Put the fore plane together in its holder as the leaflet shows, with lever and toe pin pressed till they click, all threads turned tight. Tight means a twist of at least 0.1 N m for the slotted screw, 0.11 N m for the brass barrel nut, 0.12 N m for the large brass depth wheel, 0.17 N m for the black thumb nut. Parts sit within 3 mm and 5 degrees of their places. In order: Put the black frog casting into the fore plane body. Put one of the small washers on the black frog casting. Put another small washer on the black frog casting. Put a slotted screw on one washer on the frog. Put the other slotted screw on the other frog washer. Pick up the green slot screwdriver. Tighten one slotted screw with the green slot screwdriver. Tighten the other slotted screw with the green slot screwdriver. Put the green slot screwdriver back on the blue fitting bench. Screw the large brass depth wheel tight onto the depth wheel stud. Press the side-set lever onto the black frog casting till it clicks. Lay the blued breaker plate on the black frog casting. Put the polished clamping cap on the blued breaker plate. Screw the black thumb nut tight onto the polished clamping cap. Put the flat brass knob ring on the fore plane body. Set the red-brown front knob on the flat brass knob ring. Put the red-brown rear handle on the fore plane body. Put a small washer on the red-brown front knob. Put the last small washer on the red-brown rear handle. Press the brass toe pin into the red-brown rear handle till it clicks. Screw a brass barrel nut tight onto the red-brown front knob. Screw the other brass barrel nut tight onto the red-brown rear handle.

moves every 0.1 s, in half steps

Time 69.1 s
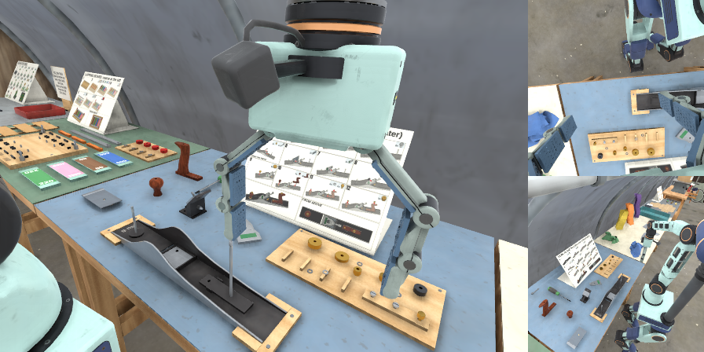C524 R512544303500600499411501546138e429445294

hold
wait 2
Re499498512
R500500502
R495506524500492500500
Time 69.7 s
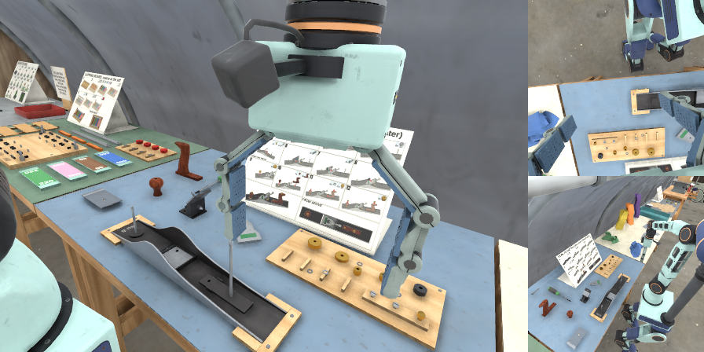C524 R512544303500600499411501546138e429445295

R490514553500480500500
R485518579500472500500
R483522595500466500500
R482524599500466500500
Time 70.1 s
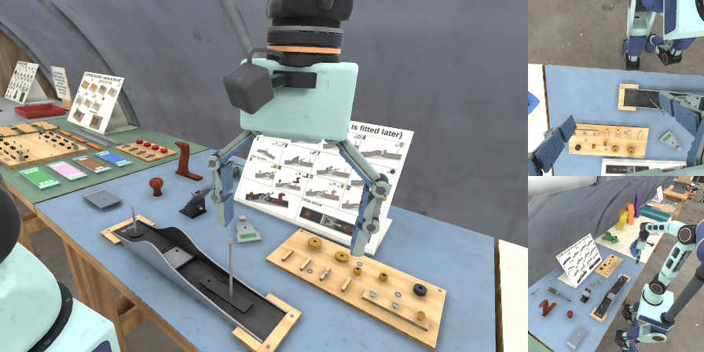C524 R509548319501600499404501527138e430445297

R480524598502466500500
R478522598502464500500
R474522600502464500500
R466520599502466500500
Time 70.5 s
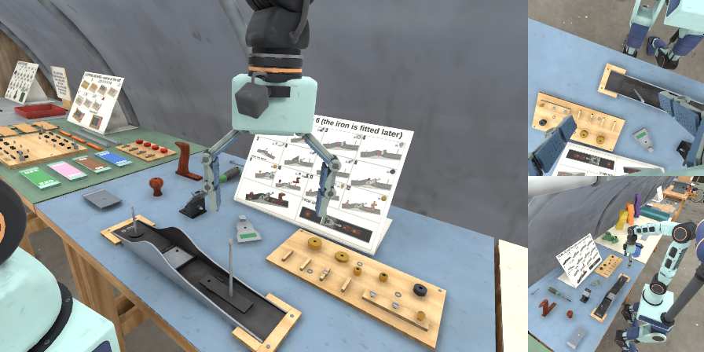C524 R504553342501600498400501500138e435445303

R461518594502468500500
R455514589502470500500
R449512589502470502500
R443512586502470502500
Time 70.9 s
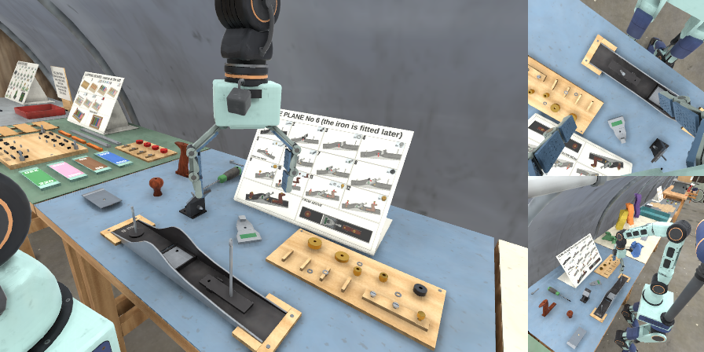C524 R494557362500600498403500476138e437445310

R439512585502472500500
R437512585502472500500
R442514584502472500500
R445518586502470500500
